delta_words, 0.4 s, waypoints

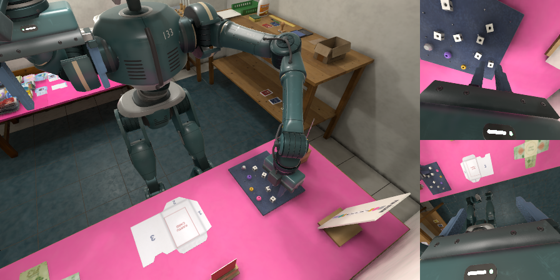R -244 215 324, 0 100 0, -88 0 -47, 110. L 195 639 384, 0 100 0, 60 0 -80, 24. Base. Camera 702, -2 73 69, 100 3 0

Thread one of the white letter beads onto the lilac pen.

R right 0 L left 6 down 26 near 10 tipaway 0
